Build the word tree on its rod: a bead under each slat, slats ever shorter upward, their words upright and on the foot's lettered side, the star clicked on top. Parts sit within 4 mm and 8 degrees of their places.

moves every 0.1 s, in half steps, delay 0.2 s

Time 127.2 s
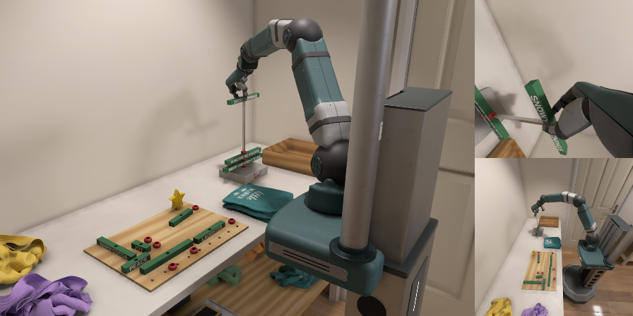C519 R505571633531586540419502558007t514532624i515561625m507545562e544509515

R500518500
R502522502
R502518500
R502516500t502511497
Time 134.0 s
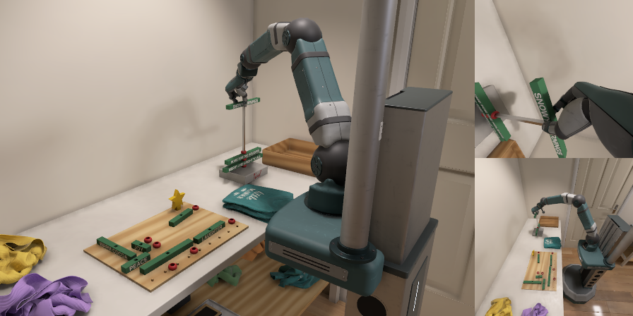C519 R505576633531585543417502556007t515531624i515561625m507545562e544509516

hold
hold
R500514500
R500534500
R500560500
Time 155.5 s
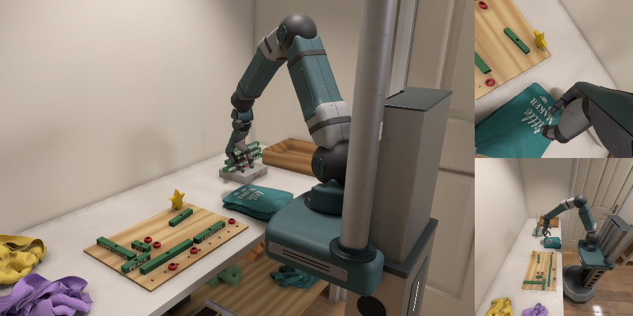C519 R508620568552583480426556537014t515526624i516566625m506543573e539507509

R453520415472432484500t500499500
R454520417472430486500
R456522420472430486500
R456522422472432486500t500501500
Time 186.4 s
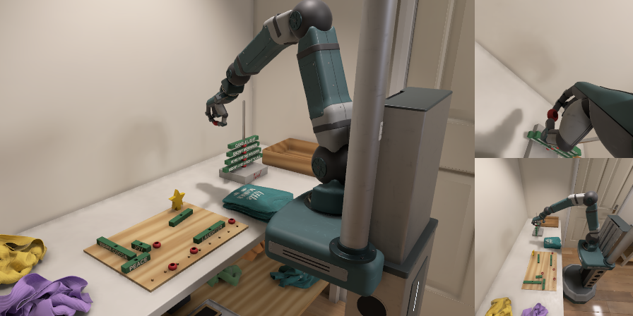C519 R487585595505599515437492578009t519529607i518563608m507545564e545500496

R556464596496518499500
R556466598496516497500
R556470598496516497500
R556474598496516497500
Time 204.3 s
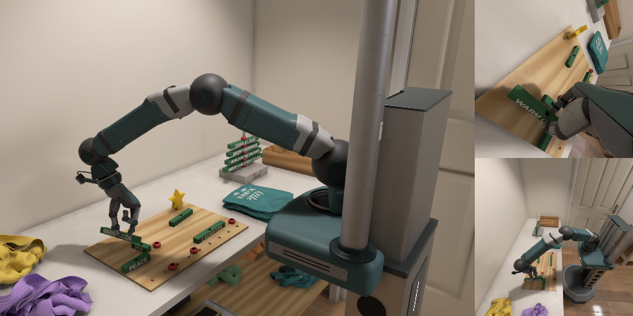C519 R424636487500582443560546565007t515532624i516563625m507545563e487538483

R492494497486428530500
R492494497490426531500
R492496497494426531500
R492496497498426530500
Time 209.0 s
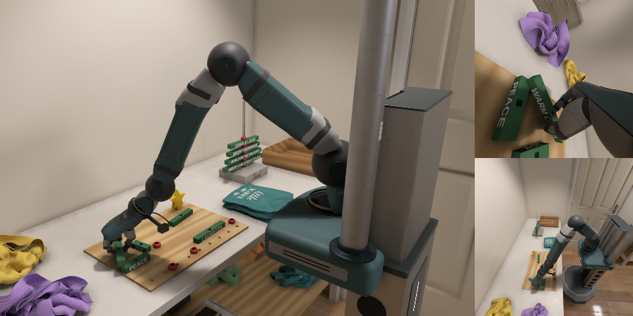C519 R420648485485592536407500463007t515532624i515563625m507545563e498522476

Rt500496500i500504500
hold
Rt500496500m500499504
Rt500496500i500502500m500498507
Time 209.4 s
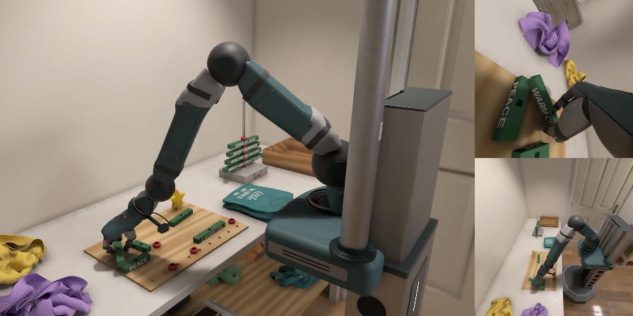C519 R420648485485592536407500463012t515529624i515567625m507545563e498522476

Rm500498507
Rt500498500m500500506
Ri500501500
Rt500499500m500500502
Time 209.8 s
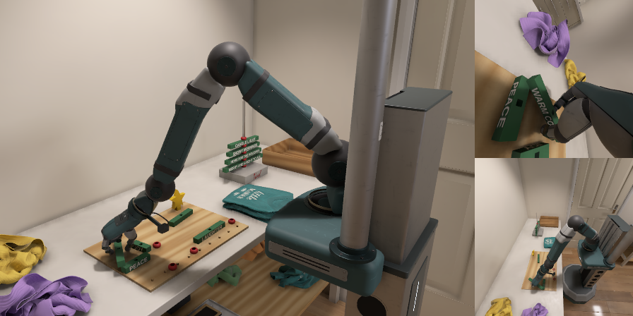C519 R420648485485592536407500463016t515525624i515569625m507543570e498522476

Rm500500502
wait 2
R503498494
R506498487498500500500
R507494479494502497500
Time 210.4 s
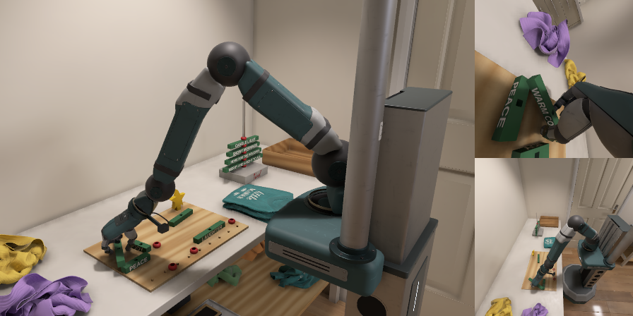C519 R420648485485592536407500463018t515524624i515570625m507543574e498522476

R508490473494502497500
R507490475494500497500
R507494481
R503498490
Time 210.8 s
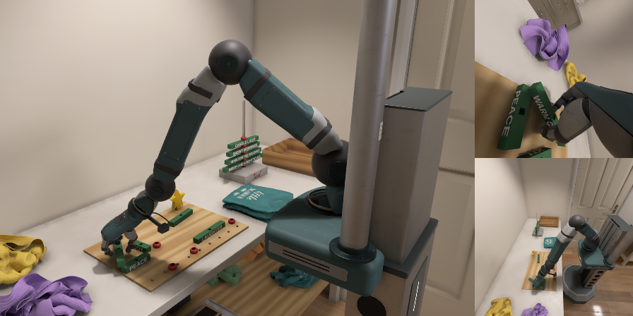C519 R422647481487593533407500464018t515524624i515570625m507543574e499520474

R503498496498500500500
hold
hold
R500500500500500500500t500504500i500497500
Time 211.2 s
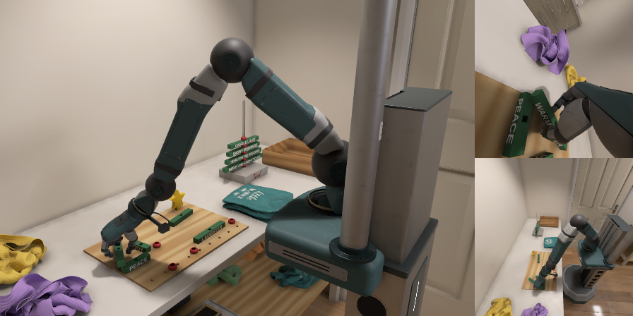C519 R423647479487594532407500464018t515524624i515570625m507543574e500520473

hold
Rt500504500i500496500
Rt500503500i500496500
Rt500503500
Rt500503500i500496500
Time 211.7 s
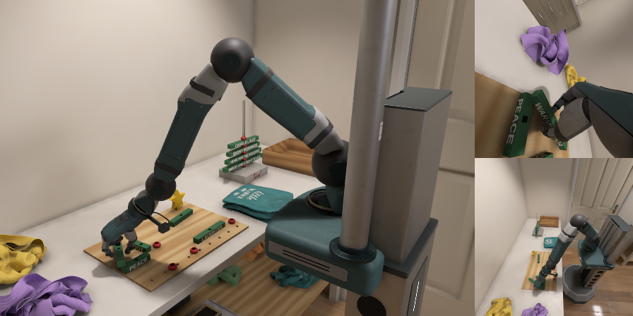C519 R423646479488594532407500464013t515528624i515567625m507543574e500520473

R500500500t500503500i500496500
Rt500503500i500496500
Rt500501500i500499500
Rt500504499i500495499m500500499
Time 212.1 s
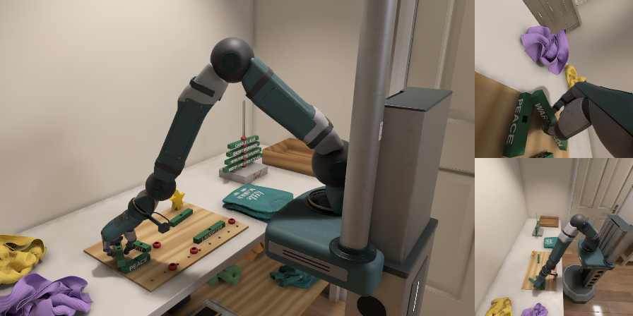C519 R423646479488594532407500464008t515531624i515563625m507543574e500520473

Rt501508497i501492497m500500497
Rt501509497i502491497
Rt501510497i502490497m500500497
Rm500500497
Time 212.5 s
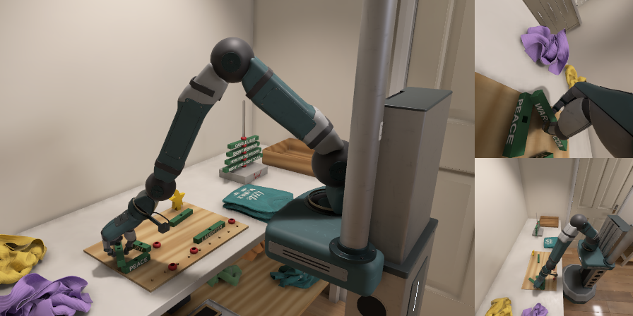C519 R423646479488594532407500464006t515531624i516562625m507543571e500520473

Rm500500497
Rm500500497
hold
Rm500500497
R500490500e500490500
R500474500m500500497e500476500
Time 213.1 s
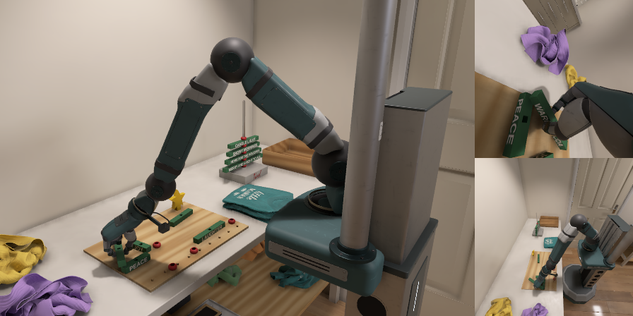C519 R423646479488594532407500464006t515532624i516562625m507543567e500520473

R500458500e502460500
R500448500e504452501
R500446500m500501499e506448499
R500452500e502454500
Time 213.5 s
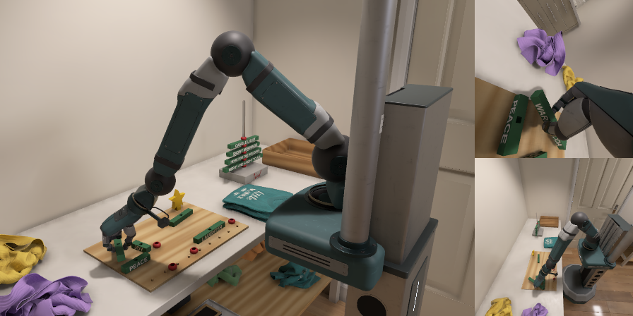C519 R423640479487594532407500464006t515532624i516562625m507543564e501512473

R500458500e500458500
R500460500e498460500
R502468500e494464501
R502482500e492478501
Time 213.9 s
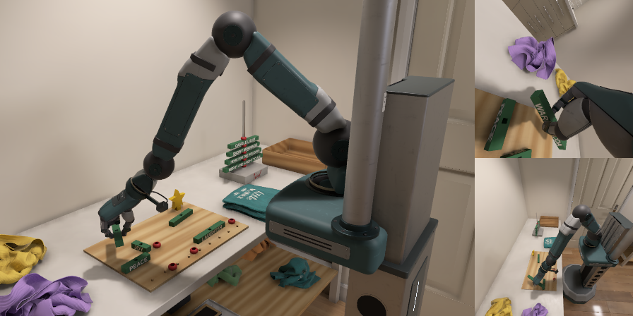C519 R422630479488594532407500464007t515532624i516562625m507544563e501503473

hold
hold
hold
hold
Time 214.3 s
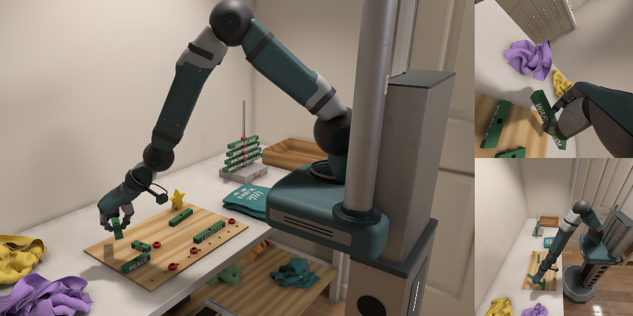C519 R423627479488594532407500464007t515532624i516562625m507544563e500500473

R504494513
R512490528502504498500
R522480547503506496500
R531472567504508497500
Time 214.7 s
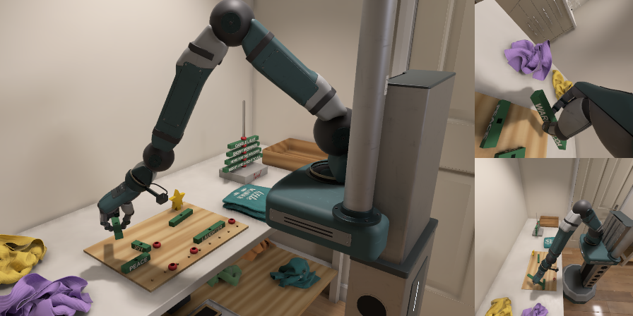C519 R423626480488594533407500464007t515532624i516562625m507544563e501499474

R539462584506510497500
R546456593506514499500
R550452597506516499500
R549452599506516499500
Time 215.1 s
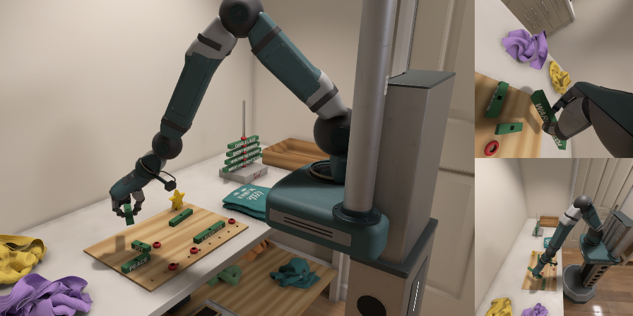C519 R430620494492593536405503470007t515532624i516562625m507544563e509493480

R549450601506518499500
R549448601506518499500
R551446600506518501500
R551446600506520501500
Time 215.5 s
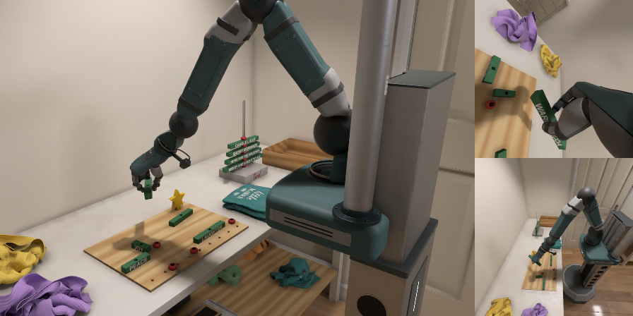C519 R439611511496592540402504481007t515532624i516562625m507544563e517488484

R553448600506520501500
R553450602506522501500
R553450602506522503500
R553450602506522503500
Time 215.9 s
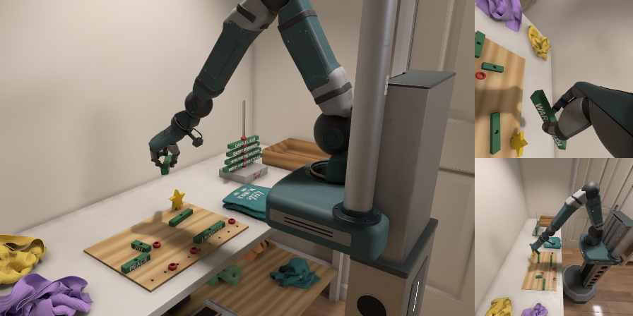C519 R450600531501590543400504494007t515532624i516562625m507544563e528483487

R555452600506522501500
R555452602506522501500
R555454602506522503500
R555456602506522503500
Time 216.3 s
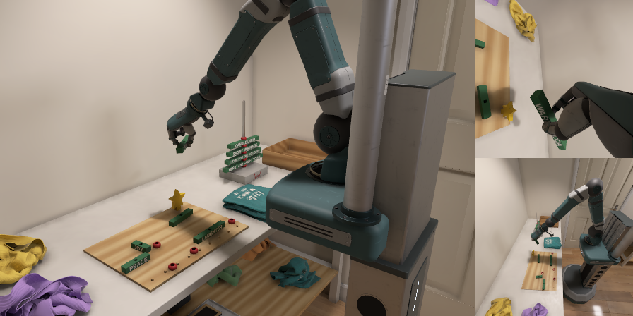C519 R460590550506589546400502510007t515532624i516562625m507544563e537480488

R557458604504522501500
R557458604504522501500
R557462604506522503500t502510498m500501500
R559464605506522503500
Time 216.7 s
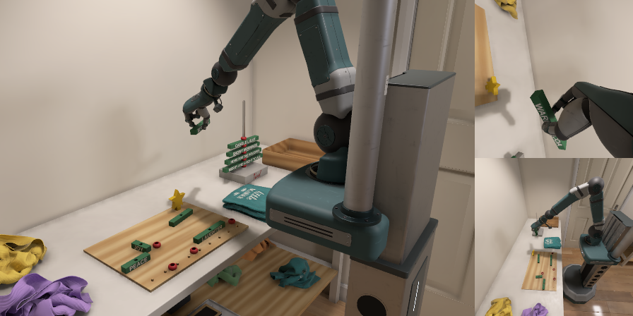C519 R471581570512588547403500525007t515532624i516562625m507544563e542479491

R559468605506520501500
R559470605504520501500
R558474607504520501500
R558476607504518501500
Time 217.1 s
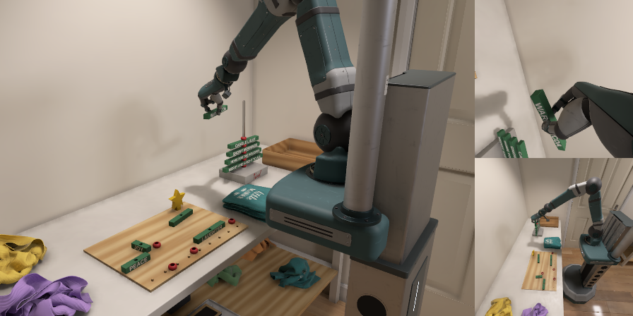C519 R484573594518586547409497541007t516532624i516562625m507545563e543481498

R558482607504518501500
R556486606504518503500
R553492600502516500500
R547496589502514500500
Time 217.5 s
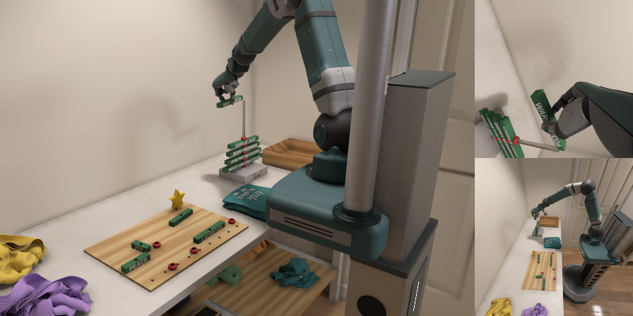C519 R494569613523586546414496551007t516532624i516562625m507545563e544484505

R535500567502510500500
R524502544502506500500
R513500522
hold
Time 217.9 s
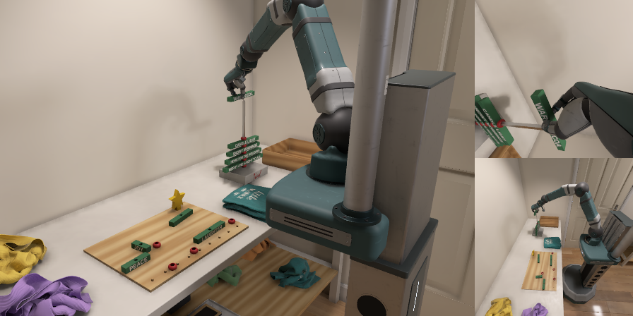C519 R504568630527586543420495560007t516532624i516562625m507545563e544490516

hold
hold
hold
hold
hold
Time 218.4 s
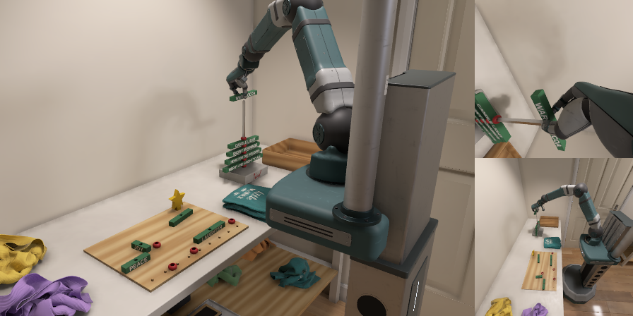C519 R506568633528585544420495560007t516532624i516562625m507545563e544491517

hold
hold
R500500498
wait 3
R503496506500502500500
R511492511
R519492521500504500500t500510497
R526494530500506500500
R529498536500506500500
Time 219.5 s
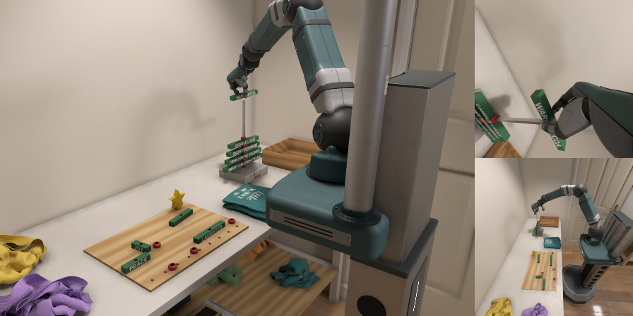C519 R507567634528585544421495561007t516532624i516562625m507545563e544491518

R529502536500506500500
R526506530
R521510523502504500500
R512512514
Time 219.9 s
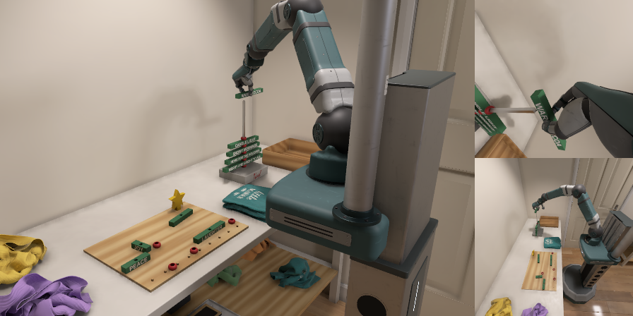C519 R513567642530586542424495565007t516532624i516562625m507545563e545495523

R505514505
R502514500
R502514500
R502514502
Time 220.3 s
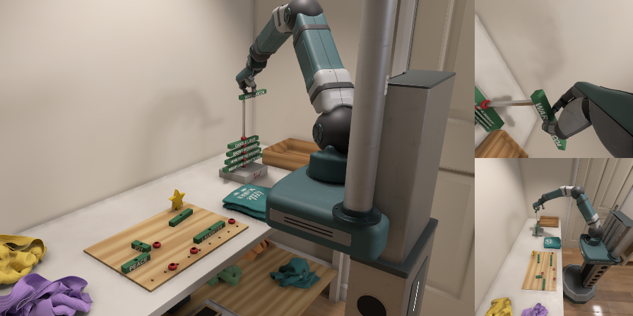C519 R515569644531585542425495566007t516532624i516562625m507545563e545496524

R500514502
R500510500
R500502498
R497492494
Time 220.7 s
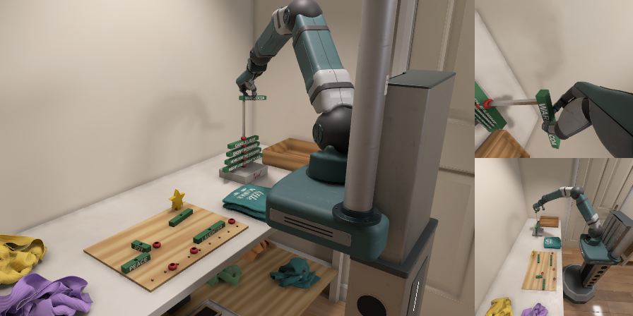C519 R515572644531585542425495566007t516532624i516562625m507545563e545497525

R489482489500498500500
R481478477500496500500
R472480468500494500500
R469484462500492500500
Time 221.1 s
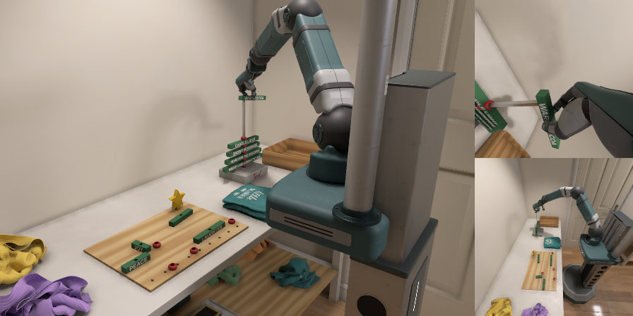C519 R514570643530585543424494565007t516532624i516562625m507545563e545495523

R469488464498492500500
R476494471
R483502480500496500500
R489502489500498500500
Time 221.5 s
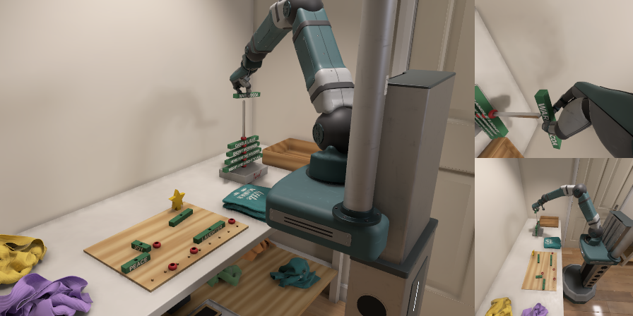C519 R508567636529585544421495562007t516532624i516562625m507545563e544492519

R497500496
hold
hold
hold
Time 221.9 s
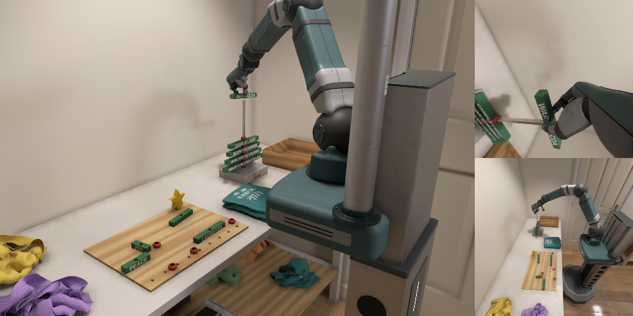C519 R506567633528585544420495560007t516532624i516562625m507545563e544491517

R498506500500500502500
R498512502500502502500
R500514502
R500510500
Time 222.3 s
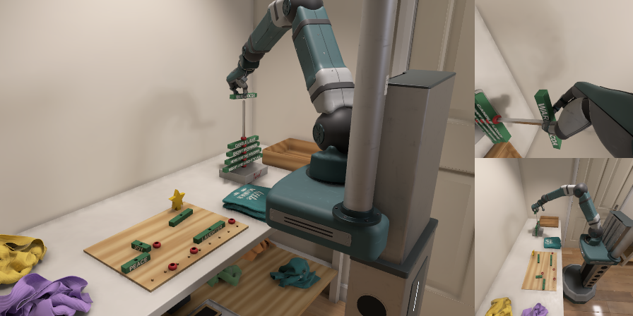C519 R506568633528586544421495561007t516532624i516562625m507545563e544491517

R500510498
R500510498
R500512500
R500514500
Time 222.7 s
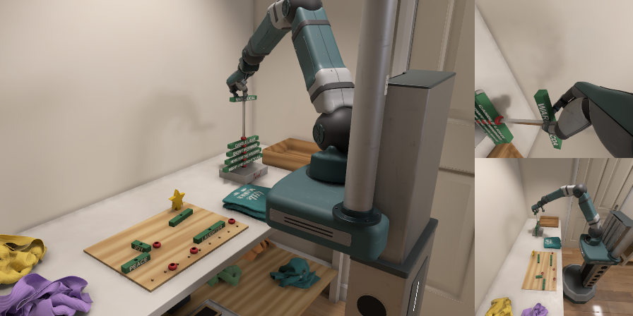C519 R506571633528586544421494561007t516532624i516562625m507545563e544492518

R498516500
R498516498
R498516498
R500516500
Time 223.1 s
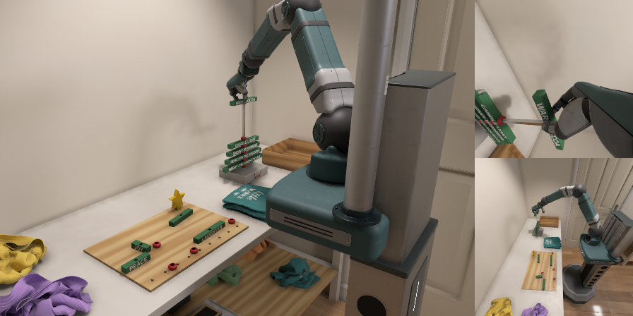C519 R506574633527586544421494561007t515532624i516562625m507545563e543492519

hold
R500502500
hold
hold
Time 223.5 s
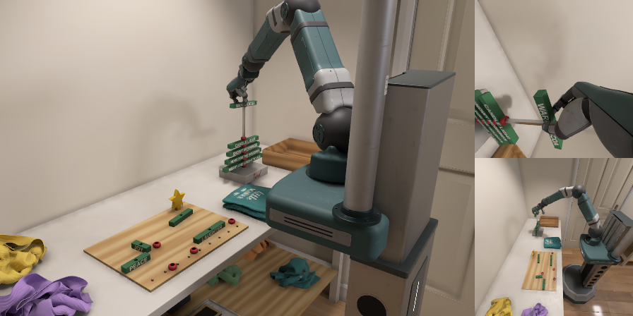C519 R506576633528586544421494561007t515532624i516562625m507545563e543493520

hold
R498512498
R498528498
R500552500
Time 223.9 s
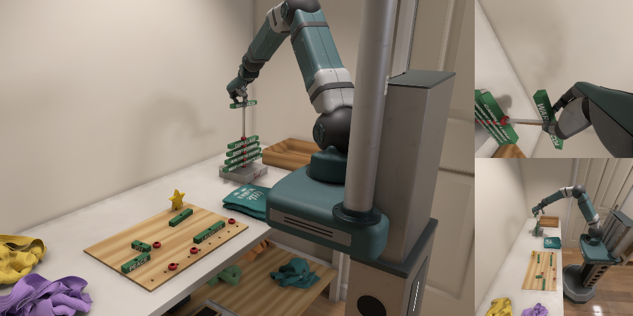C519 R506577633527586544421494561007t515532624i516562625m507545563e543493520

R500572500
R500586500
R498592500
R498582500
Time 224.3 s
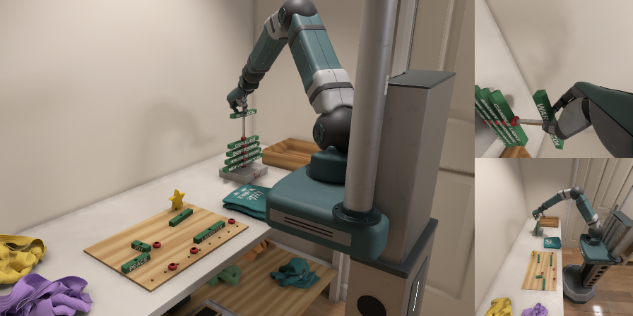C519 R506591633528586543421494561007t515532624i516562625m507545563e541498525

R498568498
R500550498
R498534500
R498518500
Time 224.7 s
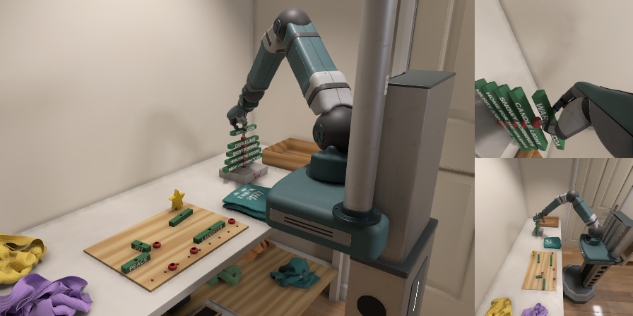C519 R506605633528586544421494561007t515532624i516562625m507545563e539504531

hold
hold
hold
Rt501509498i500493499
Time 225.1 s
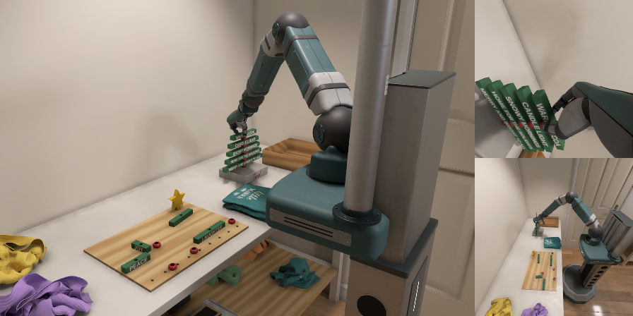C519 R506608633527586544421494561007t515532624i516562625m507545563e539505532

Rt500498501i499506502m500499501
Rt500482503i499521503m500500502
R500500500t499466501i500535500m499500506
Rt500461498i500527499m499499509
Ri501522495m500500506
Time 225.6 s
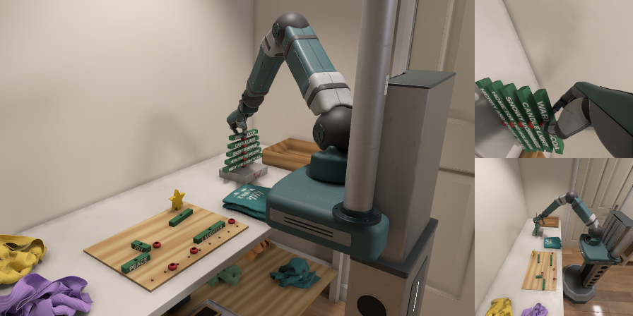C519 R505608633527586544421494561024t515522627i515576628m507545564e539505532

Rt500486497m500500505
Rm500500503
Ri500506498
R495500493t500512501i500490500
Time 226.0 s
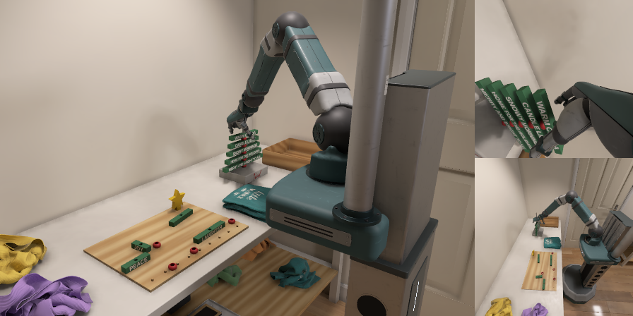C519 R505608633527586544421494561068t515489623i515600625m506544573e539505532

R487498480500498502500t500513501
R473498458497498504500t500514499i500489498
R458498436495498507500t500510493i500490488
R450502419492498511500t500512486i500488482
